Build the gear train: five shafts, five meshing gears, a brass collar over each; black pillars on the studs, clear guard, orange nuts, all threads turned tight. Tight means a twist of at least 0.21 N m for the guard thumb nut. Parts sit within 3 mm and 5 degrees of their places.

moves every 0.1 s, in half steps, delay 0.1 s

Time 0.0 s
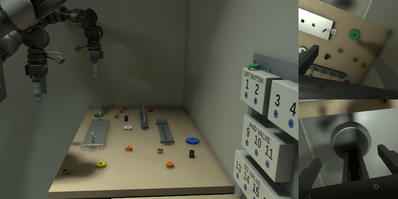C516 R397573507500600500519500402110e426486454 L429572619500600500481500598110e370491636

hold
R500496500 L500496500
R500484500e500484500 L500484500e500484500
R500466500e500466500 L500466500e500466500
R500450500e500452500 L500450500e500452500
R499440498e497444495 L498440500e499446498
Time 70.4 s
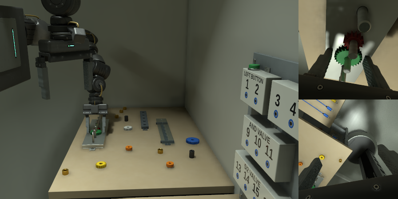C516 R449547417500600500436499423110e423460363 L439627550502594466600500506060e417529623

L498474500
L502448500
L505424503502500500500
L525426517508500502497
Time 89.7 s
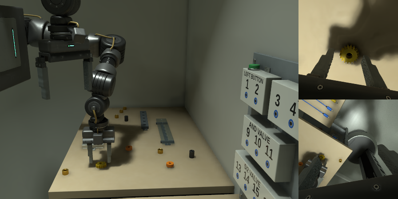C516 R449547417500600500436500423110e423460363 L454629484500600500600500508054e462532537

L500512498
hold
hold
L500500502
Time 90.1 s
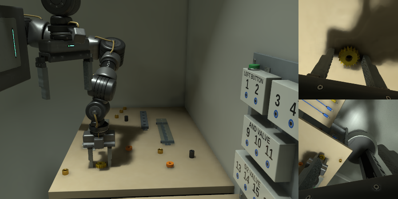C516 R449547417500600500436500423110e423460363 L454632483500600500599500511054e462534536

L500500500500500500460
L500500500500500500460
L500500500500500500460
L500500500500500500462
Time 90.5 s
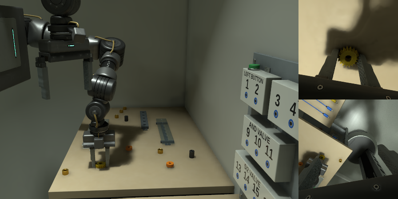C516 R449547417500600500436500423110e423460363 L455632484500600500599500511038e462534536

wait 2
L500492500
L500476500
L499448506
L496420515
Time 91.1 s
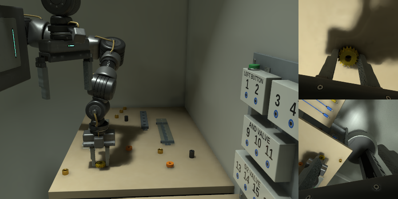C516 R449547417500600500436500423110e423460363 L455630484500600500599500511038e462533536

L492416539e512436542
L488434571500500500500e510430567
L483460599500502500500e504438588
L481478615e496456602
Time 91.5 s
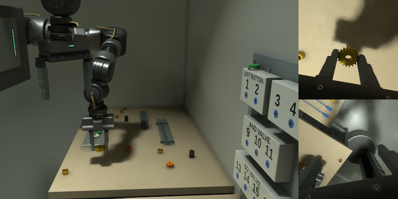C516 R449547417500600500436500423110e423460363 L453616490501600500599499511038e464522544

L480486619e488476611
L478490618e481484615
L478490616501502502500
L478490616
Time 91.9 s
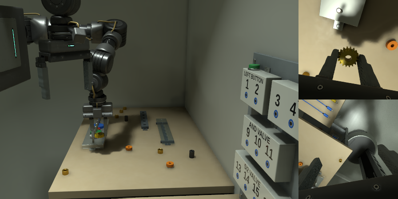C516 R449547417500600500436500423110e423460363 L450613512501600500599499510038e462515564

L480490617500502500500
L480490617500502500500
L478490616
L478490616502502500500
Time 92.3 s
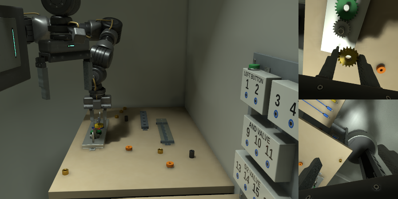C516 R449547417500600500436500423110e423460363 L446611534500600499600500509038e454514587

L478490616
L479490614500502500500
L481488615500502500500
L479488614
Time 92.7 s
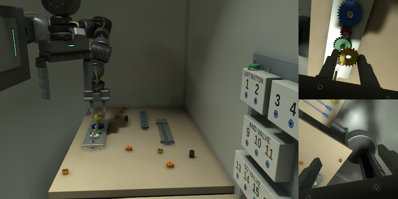C516 R449547417500600500436500423110e423460363 L441609556500600500600500507038e437512610

L480500610
L482522603500502500500
L486540579
L492546546
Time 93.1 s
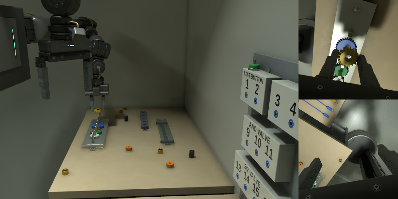C516 R449547417500600500436500423110e423460363 L437609577500600499600500506038e415513626

L498536516502500499500
L501520502
hold
hold
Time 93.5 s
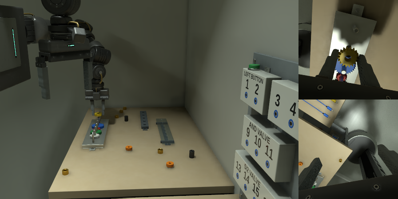C516 R449547417500600500436499423110e423460363 L437616583500600500600500506038e411516628

L498500500
hold
L501504496
L501506494
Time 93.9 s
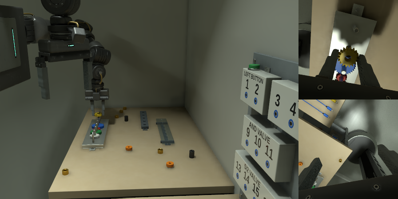C516 R449547417500600500436500423110e423460363 L436616583500600500600500506038e411516629

L501510494
L500514498
L500526500
L500536502e512510493
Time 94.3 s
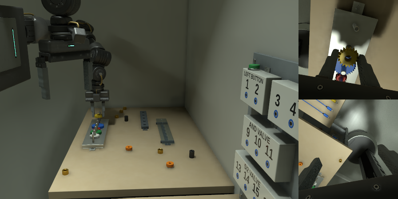C516 R449547417500600500436500423110e423460363 L437618582500600500600500506038e412517628

L500538500
L500530500
L500524500
L498520500
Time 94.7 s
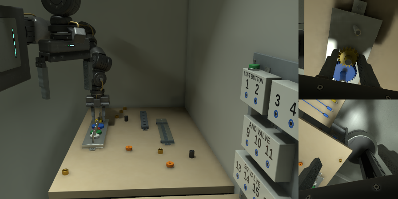C516 R449547417500600500436499423110e423460363 L437625582500600500600500506038e414519626

L500514500
hold
hold
L500502500500500500510
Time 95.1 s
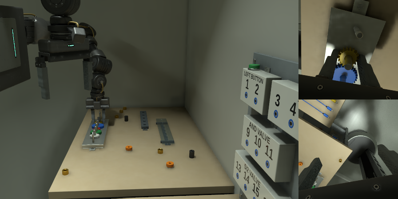C516 R449547417500600500436500423110e423460363 L437627582500600500600500506038e415521626

hold
hold
hold
L498496500
L498480500
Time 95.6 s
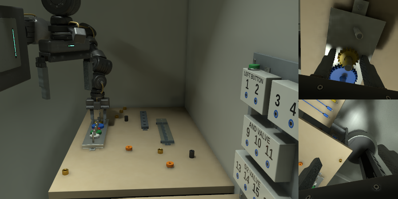C516 R449547417500600500436499423110e423460363 L437627582500600500600500506048e415521626

L500460500
L503430503498504500500
L505410512498512500489
L510422532496534501500
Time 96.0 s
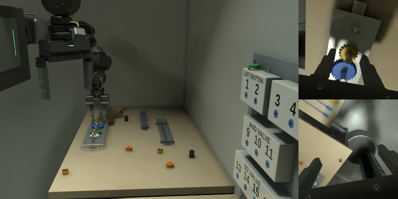C516 R449547417500600500436499423110e423460363 L437621582500600500600500505048e413518628

L517450554493558502500
L521484570493572504500
L527502573491576504500
L527510573493578504500e486496505
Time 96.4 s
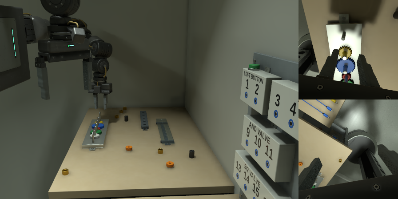C516 R449547417500600500436500423110e423460363 L440610590499600496597500474037e403514632

L527512571493578504500e499494498
L525510571495578505500e514494493
L523510570494576507500e527496492
L525510571494578507500
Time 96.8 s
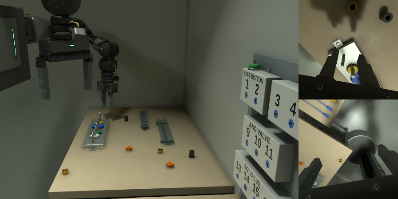C516 R449547417500600500436500423110e423460363 L444612604493599493572500430037e402513632

L525512572496578507500
L525512572498578508500
L525510571500578508500
L525510571500578508500
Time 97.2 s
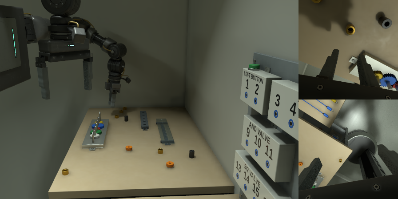C516 R449547417500600500436500423110e423460363 L449614618484599495529500404037e409513629

L525510571500576508500
L525510571502576509500
L525510571504578509500e544514474
L525510571506578510500e535520476
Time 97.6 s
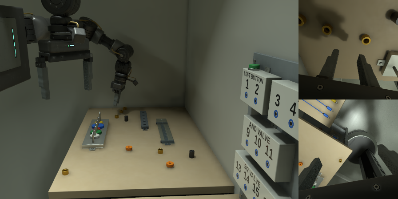C516 R449547417500600500436500423110e423460363 L454616631479598504480499402037e419513624

L525512571506578508500e525522482
L525510572507578506500e515518489
L525510572507578506500e506518493
L523514570509576506500e501518496
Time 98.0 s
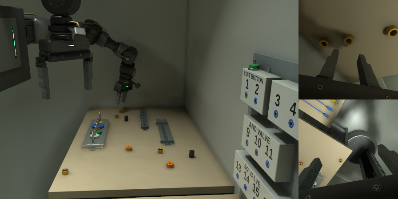C516 R449546417500600500436500423110e423460363 L459618645479596518434500425037e424517620

L524518566509574504500
L518528550508554502500
L511534530504532501500
L504526509502514500500
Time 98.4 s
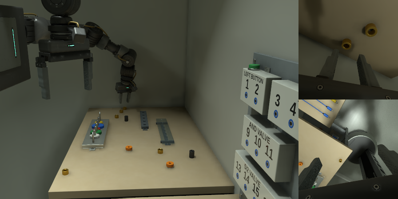C516 R449547417500600500436500423110e423460363 L463622657487594531408500461037e425520620

L501512502
hold
hold
hold
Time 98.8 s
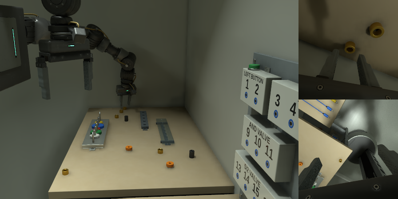C516 R449547417500600500436499423110e423460363 L463625659488594532406500467037e426522619

L498508500
L499518498
L499528496
L501530496
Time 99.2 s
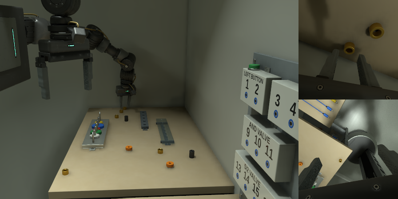C516 R449547417500600500436500423110e423460363 L463626659489594532406500467037e426523619

L500524498
L500514498500500500463
L500504500
hold
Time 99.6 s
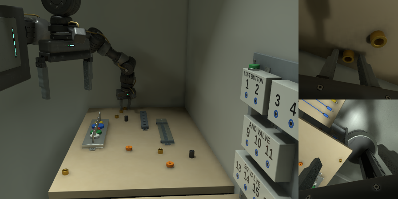C516 R449547417500600500436500423110e423460363 L463631658489594532406500467035e427527617

hold
L498498500
L499482498500498500500
L496464491500492500500
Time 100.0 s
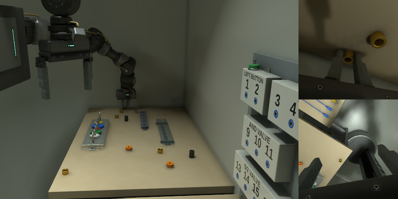C516 R449547417500600500436500423110e423460363 L463631658489594532406500467021e427527617

L488452466500470500500
L477452438500446500500
L471462418500430500500
L469472413500422500500
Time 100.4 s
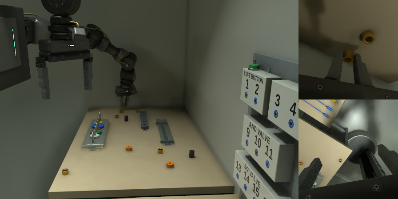C516 R449547417500600500436499423110e423460363 L461624652484594530413500452021e426522619

L467480411500422502500
L467482411500420502500
L466482409498420501500e501486502
L465482411498420500500e496478509
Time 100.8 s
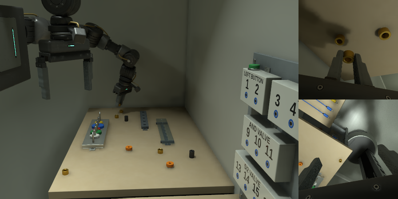C516 R449547417500600500436499423110e423460363 L456619636471594519447501415021e425520619

L466480409498420500500e486478515
L466480409500420502500e477488517
L466480409498420501500e472482522
L467480411498420501500
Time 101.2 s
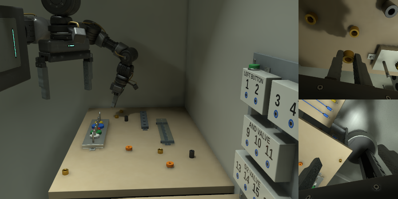C516 R449547417500600500436500423110e423460363 L449615619466594502496501400021e423517622

L468480409498418500500
L468480409498420500500
L466480409498420501500
L466484409498420501500
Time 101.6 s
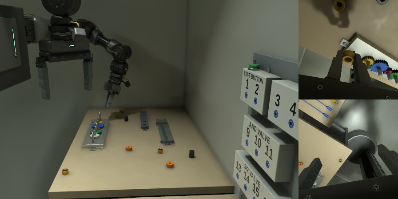C516 R449547417500600500436499423110e423460363 L444612602470594485546500411021e414515627

L467494411498420501500
L470506418498426500500
L478524443498448500500
L490536468498472500500
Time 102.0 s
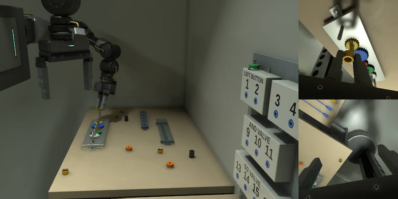C516 R449547417500600500436499423110e423460363 L437610586481594472583500444021e403517632

L497530489
L501514496
hold
hold
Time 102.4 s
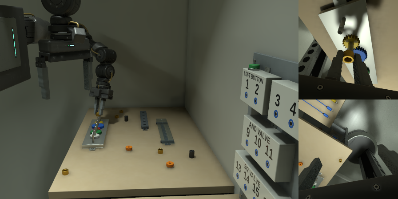C516 R449547417500600500436499423110e423460363 L436616582485594469589500455021e402519632

hold
L502502499
L505506497
L505512497
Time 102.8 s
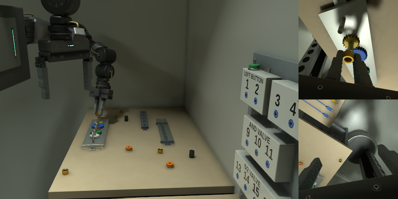C516 R449547417500600500436500423110e423460363 L436615582485594469589500455021e402519632

L500516498
L498524500
L498532500
L500532500
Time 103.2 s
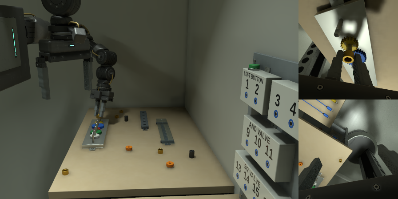C516 R449547417500600500436500423110e423460363 L437618582485594469589500455021e404520631

L500526500
L500514500
hold
hold
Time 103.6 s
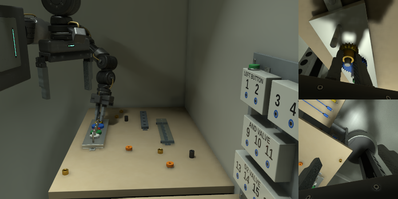C516 R449547417500600500436499423110e423460363 L437623582485594469589500455021e406522630

L500502500500500500510
hold
hold
hold
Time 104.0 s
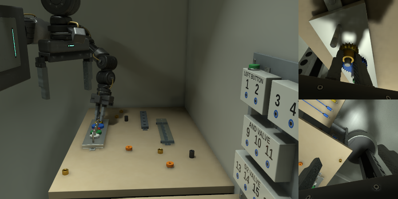C516 R449547417500600500436500423110e423460363 L437623582485594469589500455024e406522630

hold
hold
L498490500
L498476500
L501450504
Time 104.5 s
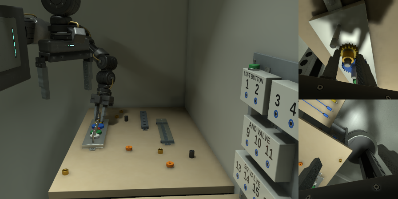C516 R449547417500600500436500423110e423460363 L437623582485594469589500455031e406522630

L505426514502502499500
L513426536505506497506
L526454569509512496500
L536488594514516493500
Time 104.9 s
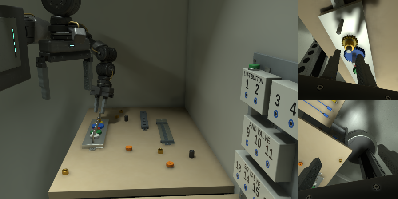C516 R449547417500600500436499423110e423460363 L438612584486595471589499454032e401518632

L540510603515520491500
L541520606515520491500e509496496
L539524607515520491500e516494494
L540522607515520489500
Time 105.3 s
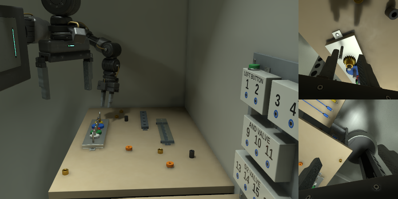C516 R449547417500600500436499423110e423460363 L444611603487597480583499444037e401517632

L539522607515520489500
L540524607516520487500
L540524607516518487500
L539528605514518487500
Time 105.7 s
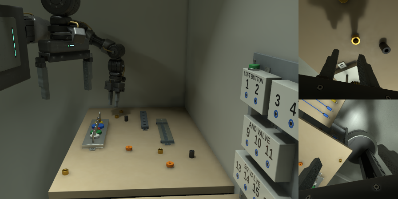C516 R449547417500600500436500423110e423460363 L452616623492599490575499434037e404517631

L538534601514518487500
L530538582511516488500
L518540550
L507534520505504497500
